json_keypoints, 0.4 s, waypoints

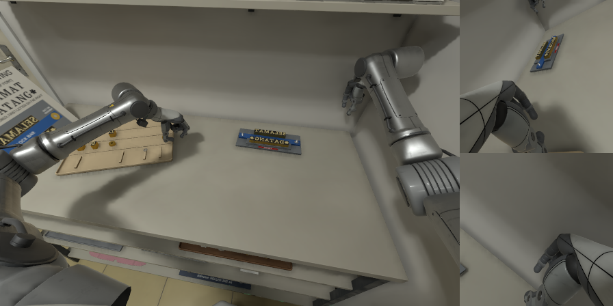R 882 -195 967, 0 0 -100, 98 22 0, 21, tips 14 25 134, 16 77 135, 7 47 80, -11 43 71. L 620 404 867, 0 0 -100, -78 63 0, 12, tips 16 -31 123, 18 -71 124, 7 -47 80, -10 -43 71. Base. Head 18 45. Camera 134 27 1371, 67 22 -71, 31 -95 0
{"right": {"points": [882.4, -195.5, 1086.8, 862.2, -200.0, 966.8, 902.0, -191.0, 966.7], "thumb": [14.4, 24.9, 133.9], "index": [16.1, 77.1, 135.5], "middle": [7.2, 46.7, 80.3], "ring": [-10.7, 43.3, 71.3]}, "left": {"points": [619.4, 404.2, 987.1, 607.4, 414.3, 867.0, 632.1, 394.2, 867.1], "thumb": [16.4, -30.9, 122.8], "index": [18.1, -70.9, 123.8], "middle": [6.6, -46.8, 79.9], "ring": [-10.5, -43.1, 70.8]}, "base": [0.0, 0.0, 0.000], "head": [0.316, 0.785]}

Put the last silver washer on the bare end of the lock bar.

{"right": {"points": [882.4, -195.6, 1086.8, 862.4, -200.2, 966.8, 901.9, -191.2, 966.7], "thumb": [14.5, 24.3, 134.0], "index": [16.1, 77.5, 135.5], "middle": [7.1, 46.7, 80.4], "ring": [-10.7, 43.6, 70.5]}, "left": {"points": [570.0, 530.2, 975.9, 559.8, 542.7, 855.9, 579.9, 517.7, 855.9], "thumb": [16.5, -30.8, 122.8], "index": [17.5, -70.3, 123.8], "middle": [6.2, -47.0, 79.2], "ring": [-10.5, -43.1, 70.9]}, "base": [0.0, -0.1, 0.000]}
